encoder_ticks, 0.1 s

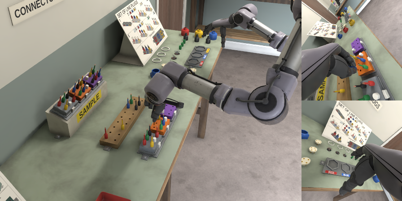R joints 0 -10 110 -11 -60 2, 514 -233 142, 23 0 -97, 97 -10 23, 96, tips 15 -12 123, 26 105 124, 5 106 125, -16 106 122, -40 102 103. L joints -3 41 98 69 -66 -69, 440 410 78, 19 9 -98, -42 91 0, 2, tips 15 -39 124, 21 -56 125, 5 -57 125, -12 -43 56, -28 -41 50. Torso joints 547. Base. Camera -78 1185 786, 47 -68 -56, -82 -57 0
2048,1931,3300,1919,1370,2074,96,15,-12,123,26,105,124,5,106,125,-16,106,122,-40,102,103,2010,2514,3168,2836,1299,1264,2,15,-39,124,21,-56,125,5,-57,125,-12,-43,56,-28,-41,50,547,0,0,2048

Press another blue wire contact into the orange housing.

2049,1931,3300,1919,1370,2074,96,15,-12,123,26,105,124,5,106,125,-16,106,122,-40,102,103,2012,2502,3153,2830,1301,1249,0,17,-63,114,20,-44,120,5,-43,118,-12,-43,56,-28,-41,50,547,0,0,2048
